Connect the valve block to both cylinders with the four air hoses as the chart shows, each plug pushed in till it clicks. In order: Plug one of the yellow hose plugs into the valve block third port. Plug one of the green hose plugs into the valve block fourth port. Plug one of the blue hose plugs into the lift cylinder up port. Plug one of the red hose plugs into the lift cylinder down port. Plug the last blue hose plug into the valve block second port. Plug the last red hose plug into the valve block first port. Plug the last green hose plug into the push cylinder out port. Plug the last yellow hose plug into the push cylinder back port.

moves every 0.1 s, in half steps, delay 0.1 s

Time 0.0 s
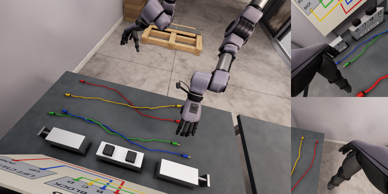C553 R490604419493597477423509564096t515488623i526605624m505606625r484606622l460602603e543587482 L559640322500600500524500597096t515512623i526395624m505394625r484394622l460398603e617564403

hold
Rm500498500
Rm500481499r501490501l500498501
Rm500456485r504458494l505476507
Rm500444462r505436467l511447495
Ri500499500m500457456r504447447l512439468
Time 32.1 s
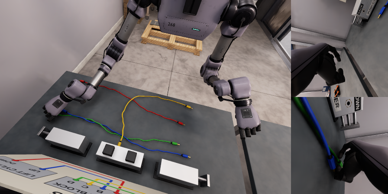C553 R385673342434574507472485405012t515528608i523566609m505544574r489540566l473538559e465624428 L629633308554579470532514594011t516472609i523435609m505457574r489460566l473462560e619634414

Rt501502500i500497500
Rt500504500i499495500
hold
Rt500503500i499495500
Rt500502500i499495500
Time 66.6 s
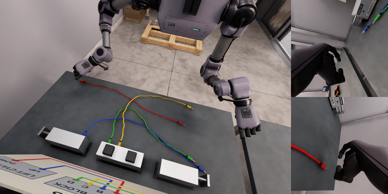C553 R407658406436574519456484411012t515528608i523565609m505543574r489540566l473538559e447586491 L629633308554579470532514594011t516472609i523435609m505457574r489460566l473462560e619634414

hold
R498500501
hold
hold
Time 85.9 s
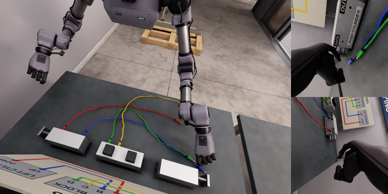C553 R376633369450579464543487411011t515528609i523565610m505544574r489540566l473537559e387611487 L588659284552575459547515587011t516472609i523435609m505457574r489460566l473462560e576625404

hold
hold
hold
L471522500499504498500
L444542499499506498500
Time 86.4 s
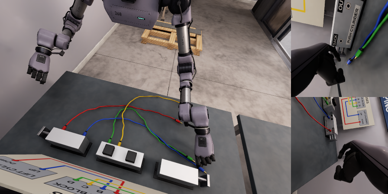C553 R376633369450579464543487411011t515528609i523565610m505544574r489540566l473537559e387611487 L588660283552575459547515587011t516472609i523435609m505457574r489460566l473462560e575625404

L448554500
L477548498500504500500
L498534499
L502520499
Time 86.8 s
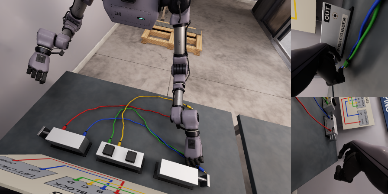C553 R375633369450579464543487411011t515528609i523565610m505544574r489540566l473537559e387611487 L579670283552574457550515585011t516472609i523435609m505457574r489460566l473462560e567628403

L500510500
hold
hold
hold
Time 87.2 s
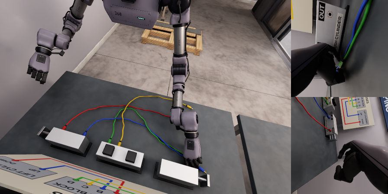C553 R376633369450579464543487411011t515528609i523565610m505544574r489540566l473537559e387611487 L579672283551574457550515585011t516472609i523435609m505457574r489460566l473462560e566628403

hold
L507500509
L515500517
L522500525
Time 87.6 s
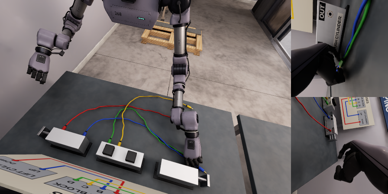C553 R376633369450579464543487411011t515528609i523565610m505544574r489540566l473537559e387611487 L580672284551574457550515585011t516472609i523435609m505457574r489460566l473462560e567628404

L524500526
L522500527
L522502525
L516502518
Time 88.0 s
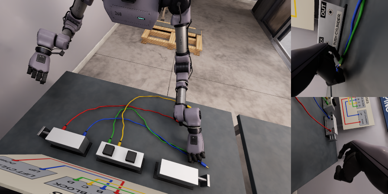C553 R376633369450579464543486411011t515528609i523565610m505544574r489540566l473537559e387611487 L585672289551574457550515585011t516472609i523435609m505457574r489460566l473462560e572628409

L509498510
L498492499
L491482490
L491464490
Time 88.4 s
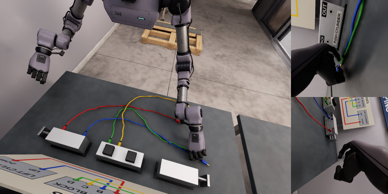C553 R376633369450579464543487411011t515528609i523565610m505544574r489540566l473537559e387611487 L586671291551574457550515585011t516472609i523435609m505457574r489460566l473462560e575628411

L496452495
L502452499
L502462499
L500480500
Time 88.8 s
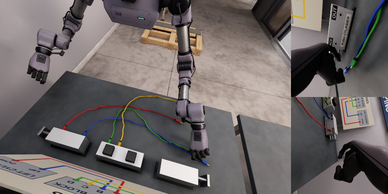C553 R376633369450579464543486411011t515528609i523565610m505544574r489540566l473537559e387611487 L585662290551574457550515585011t516472609i523435609m505457574r489460566l473462560e576627411

L498494501
hold
L500500500
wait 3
L502500499
hold
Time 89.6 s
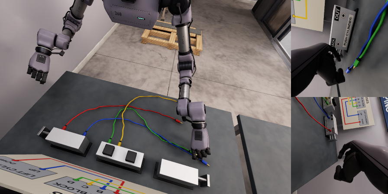C553 R376633369450579464543487411011t515528609i523565610m505544574r489540566l473537559e387611487 L585660290551574457550515585011t516472609i523435609m505457574r489460566l473462560e577626411

hold
hold
L517494481500494500500
L533490464498490501500
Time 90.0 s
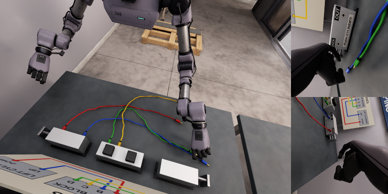C553 R376633369450579464543487411011t515528609i523565610m505544574r489540566l473537559e387611487 L586660290551574457550515585011t516472609i523435609m505457574r489460566l473462560e577626411

L535494461498490501500
L524504475500492500500
L510506491
L501502498
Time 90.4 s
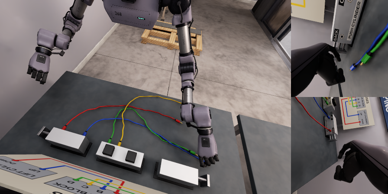C553 R376633369450579464543487411011t515528609i523565610m505544574r489540566l473537559e387611487 L592660283554574460544515588011t516472609i523435609m505457574r489460566l473462560e577625404

hold
hold
L500520500
L500538500
L499548502
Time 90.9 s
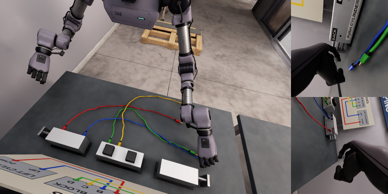C553 R376633369450579464543487411011t515528609i523565610m505544574r489540566l473537559e387611487 L592663283554574460544515588011t516472609i523435609m505457574r489460566l473462560e576625403

L499546502
L500538500
L500526500
L500514500
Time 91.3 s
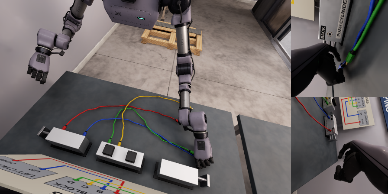C553 R376633369450579464543487411011t515528609i523565610m505544574r489540566l473537559e387611487 L592671283554574460544515588011t516472609i523435609m505457574r489460566l473462560e573626402

L500510500
hold
hold
hold
Lt501498500i500501500
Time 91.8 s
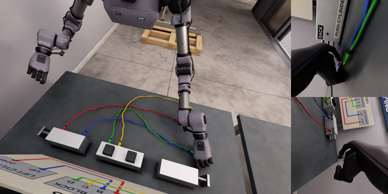C553 R376633369450579464543487411011t515528609i523565610m505544574r489540566l473537559e387611487 L592673283554574460544515588011t515472608i523435609m505457574r489460566l473462560e572626402

L501502502499500498500t501494500i500505500
hold
L500502500500500500500t500496500i499505500
Li500505500
Lt500504500i500502500
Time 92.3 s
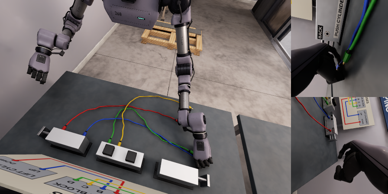C553 R376633369450579464543487411011t515528609i523565610m505544574r489540566l473537559e387611487 L592673283554574460544515588004t516467609i522439609m505457574r489460566l473462560e572626402

Lt501497498i500504498m500500499r500500499l500500499
L501502502t502490494i499509494m500500497r500500497l500500497
Lt502485492i499513491
Lt501489495i499511494m500500497r500500497
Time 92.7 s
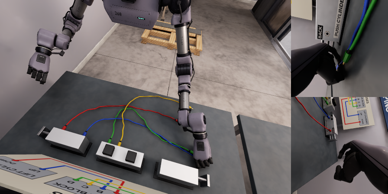C553 R376633369450579464543487411011t515528609i523565610m505544574r489540566l473537559e387611487 L592673283554574460544515588003t516467607i522442608m505457573r489460565l473462559e572626402

Lt501493499i499508497m500500497r500500497l500500498
Lt502497500i499506498m500500497l500500498
L500498500m500500497r500500497l500500498
L500488500t503495498i500507496m500500497r500500497l500500498
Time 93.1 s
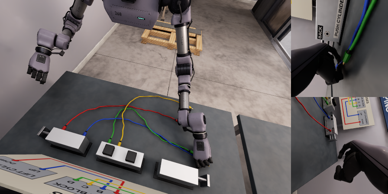C553 R376633369450579464543487411011t515528609i523565610m505544574r489540566l473537559e387611487 L592673283554574460544515588001t514465607i522442609m505456569r489460561l473462556e572626402

L496472501t502495499i499506497m500500497l500499498
L485450504501506502500m500500497r500499497l500499498
L468438511501512502500m500500497l500499498
L445436520501520502500t502493498i499508496m500499498
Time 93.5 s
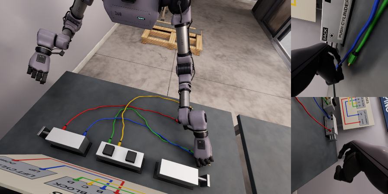C553 R376633369450579464543487411011t515528609i523565610m505544574r489540566l473537559e387611487 L590667284553574459545515588002t515466607i522442609m505456565r489460558l473462553e574626404

L423436528501524502500t502491497i499510495r500499499l500499499
L409448532501526502500t502489496i499512493m500499499r500498499l500499499
L402458534501528504500t503488495i499513492
L399468533501530504500t503487494i499514491l500499499
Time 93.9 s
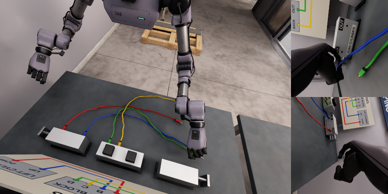C553 R376633369450579464543487411011t515528609i523565610m505544574r489540566l473537559e387611487 L576654289546575451559516579001t514465608i522443610m505455563r488458556l472461552e575627410

L399476533501532504500t504486493i499515489
L395484534501532504500
L396490536502532506500
L393496534500534506500t505486494
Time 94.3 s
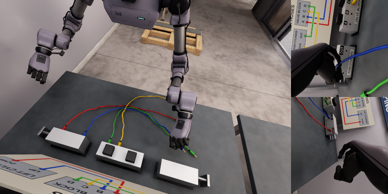C553 R376633369450579464543487411011t515528609i523565610m505544574r489540566l473537559e387611487 L554649295533575443574517565001t513465607i522443609m505455563r488457556l472460551e567631415

L395500532499536504500
L399506531501538504500
L400512528502540506500
L407516524502542506500
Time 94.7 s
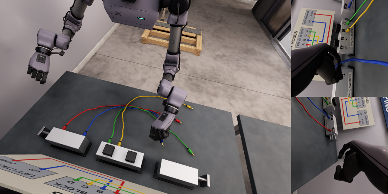C553 R376633369450579464543487411011t515528609i523565610m505544574r489540566l473537559e388611487 L531649302515576437588519544000t513464607i522443609m505455563r488457556l472460551e555633419

L412520521502542506500
L423526515502540506500
L432528509502540506500
L443532504502540506500
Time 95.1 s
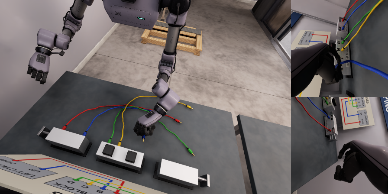C553 R376633369450579464543487411011t515528609i523565610m505544574r489540566l473537559e388611487 L512653307494576436596521516000t513464607i522443609m505455563r488457556l472460551e548634418

L453534495501536504500
L464532481501526504500
L473526470501516504500
L484514471
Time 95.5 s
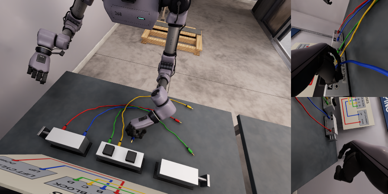C553 R376633369450579464543487411011t515528609i523565610m505544574r489540566l473537559e387611487 L501659306476576440597524492000t513464607i522443609m505455563r488457556l472460551e547632410

L492506479
L497502488t506489496i499514490
Lt505494498i499510493
Lt505496500i499508495
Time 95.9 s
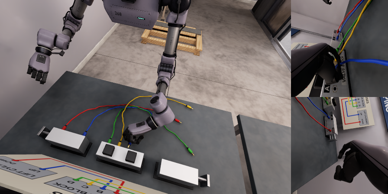C553 R376633369450579464543487411011t515528609i523565610m505544574r489540566l473537559e387611487 L498661301474576441596525490000t513464607i522443609m505455563r488457556l472460551e545631404

hold
Lt504494499
hold
hold
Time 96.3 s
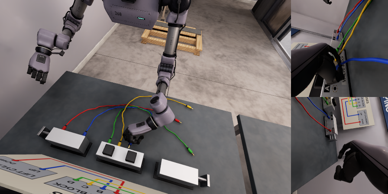C553 R376633369450579464543487411011t515528609i523565610m505544574r489540566l473537559e387611487 L499661301474576441596525490003t516467609i522443609m505455563r488457556l472460551e545631404

hold
hold
hold
Lt502492496
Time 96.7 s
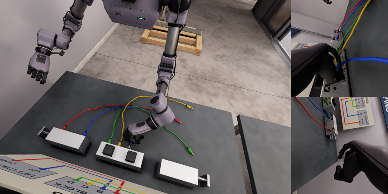C553 R376633369450579464543487411011t515528609i523565610m505544574r489540566l473537559e387611487 L499661301474576441596525490003t516467609i522443609m505455563r488457556l472460551e545631404

hold
hold
Lt502491496
L499504496t502490496i499509495
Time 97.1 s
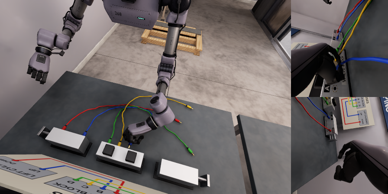C553 R376633369450579464543487411011t515528609i523565610m505544574r489540566l473537559e387611487 L499661301474576441596525490003t516467609i522443609m505455563r488457556l472460551e545631404

L500506494
L500502492
L498500492
L498498492
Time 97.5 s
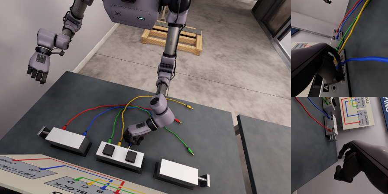C553 R376633369450579464543487411011t515528609i523565610m505544574r489540566l473537559e387611487 L499662300474576441596525490003t515467609i522443609m505455563r488457556l472460551e545630403

L498498492
L498498494
L498498494
L498498494
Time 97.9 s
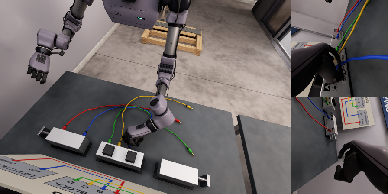C553 R376633369450579464543487411011t515528609i523565610m505544574r489540566l473537559e387611487 L498662298474576441596525490003t515467609i522443609m505455563r488457556l472460551e545630401

L498498492
L497498490t503488494i499511493
Lt503486493i499512492
Lt503484492i499514491
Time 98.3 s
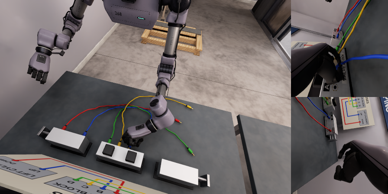C553 R376633369450579464543487411011t515528609i523565610m505544574r489540566l473537559e387611487 L498662298474577441596525490003t516467608i522443609m505455563r488457556l472460551e545630400

Lt504482492i499516489
Lt504481491i499518488
Lt504481491i498518487
hold
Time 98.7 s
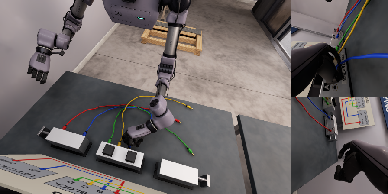C553 R376633369450579464543487411011t515528609i523565610m505544574r489540566l473537559e387611487 L498662298474577441596525490001t515465607i522443609m505455563r488457556l472460551e545630400

hold
L497492490494498500500t505479490i499520485
L497490490488496501500t505478489
L497488490487496504500i499521484
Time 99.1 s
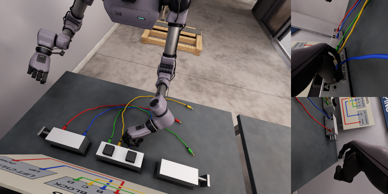C553 R376633369450579464543487411011t515528609i523565610m505544574r489540566l473537559e387611487 L498662298475575439596524490001t515465607i522443609m505455563r488457556l472460551e544630402

L497488488487496504500
L496490485
L495490483
L495488483496500501500
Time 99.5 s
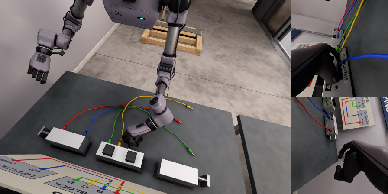C553 R376633370450579464543487411011t515528609i523565610m505544574r489540566l473537559e387611487 L498661298475571434596525490001t514465607i522443609m505455563r488457556l472460551e545631404

hold
hold
L497490482
L498490484
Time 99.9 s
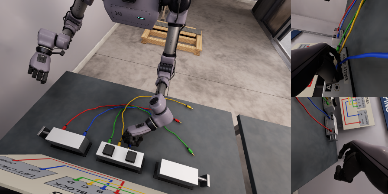C553 R376633370450579464543487411011t515528609i523565610m505544574r489540566l473537559e387611487 L498661298474571434596526490001t514465607i522443609m505455563r488457556l472460551e545631404

L504490491t506480490i499520484
L507490494
L507496494
L501504496t506481491i499519485
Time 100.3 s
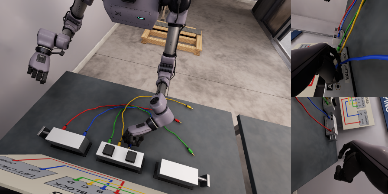C553 R376633369450579464543487411011t515528609i523565610m505544574r489540566l473537559e387611487 L499660298474570433596526490001t514465607i522443609m505455563r488457556l472460551e546631404

L495504497
L491502498
L489500499
L487498499
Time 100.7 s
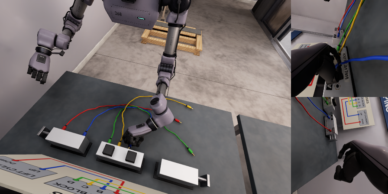C553 R376633369450579464543487411011t515528609i523565610m505544574r489540566l473537559e387611487 L498661298474570433596526490000t514465607i522443609m505455563r488457556l472460551e545631404

L491494498
L497492497t506482492
L503494495
L507498494
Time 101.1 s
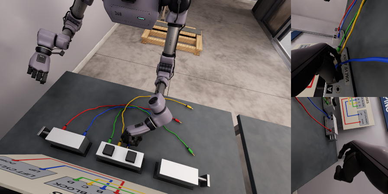C553 R376633369450579464543487411011t515528609i523565610m505544574r489540566l473537559e387611487 L497661298474570433596526490000t514465607i522443609m505455563r488457556l472460551e544631405

hold
hold
hold
L502500493t507480491i499521484
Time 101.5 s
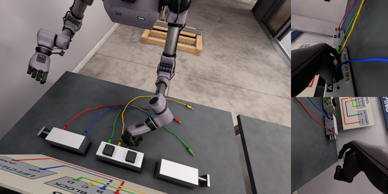C553 R376633369450579464543487411011t515528609i523565610m505544574r489540566l473537559e387611487 L498660298474570433596526490000t514464607i522443609m505455563r488457556l472460551e545631404

Lt507479490i499521483
L502500491
L501500489502498501500
L500498485
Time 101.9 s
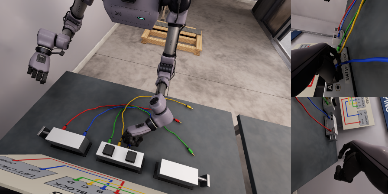C553 R376633369450579464543487411011t515528609i523565610m505544574r489540566l473537559e387611487 L498661297474570433596526490000t514464607i522443609m505455563r488457556l472460551e545631404

L500496484
L500496484
hold
L498492486
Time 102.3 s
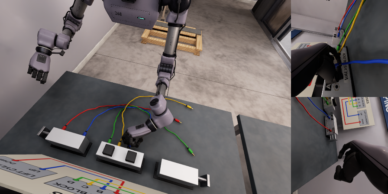C553 R376633369450579464543487411011t515528609i523565610m505544574r489540566l473537559e387611487 L498662297474571434596526490000t514464607i522443608m505455563r488457556l472460551e545630403

hold
hold
L497492482
L495492476
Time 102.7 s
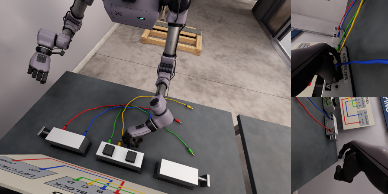C553 R376633369450579464543487411011t515528609i523565610m505544574r489540566l473537559e387611487 L498662297474571434596526490000t514464607i522443608m505455563r488457556l472460551e545630403

L494490473
L494488471
L497496480500500500500
L497500490t507478488i499517489
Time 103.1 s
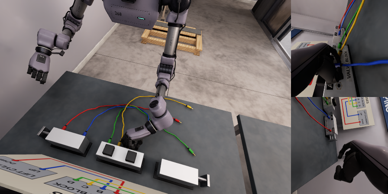C553 R376633369450579464543486411011t515528609i523565610m505544574r489540566l473537559e387611487 L497660293474570433596526490000t514465608i522447605m505455563r488457556l472460551e544629400

L497500490t502483490i499510496
L497498488t502484491
L497498490t503481488i499514491
L500500500t503481488i499517488
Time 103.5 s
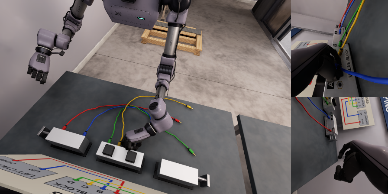C553 R376633369450579464543487411011t515528609i523565610m505544574r489540566l473537559e387611487 L497660291474570434596526490000t516459606i521450606m505455562r488457556l472460551e544629398

hold
Lt504480487i499517487
hold
Lt504481487
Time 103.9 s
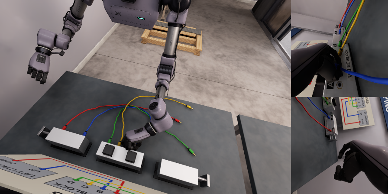C553 R376633369450579464543487411011t515528609i523565610m505544574r489540566l473537559e387611487 L497661291474570434596526490000t515458606i521452607m505455562r488457556l472460551e544629398

Li499515487
Lt503486490i499510490m500500502r500500501l500500501
Lt501500498i500497498m500502506r500503503l500501504
Lt500514502i502483503m500501507r500503506l500502505
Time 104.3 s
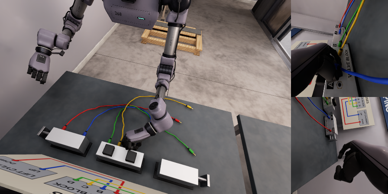C553 R376633369450579464543487411011t515528609i523565610m505544574r489540566l473537559e387611487 L497661291474570434596526490000t515458606i521451607m505455562r488457556l472460551e544629398

L500498500t499519503i502480503m500501508r500502506l500501505
L500500500t498517503i501485504m500500507r500501506l500501503
Lt500509501m500500505r500500505l500501504
Lt500503500m500500506
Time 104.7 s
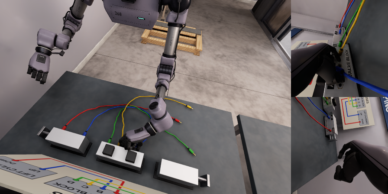C553 R376633369450579464543487411011t515528609i523565610m505544574r489540566l473537559e387611487 L497660292474570433596526490015t514474609i523433610m505456570r489460563l473461556e544629398

Lt501499500i500501500m500499506
Lt501497499m500499507
hold
Lt500497500i500501500
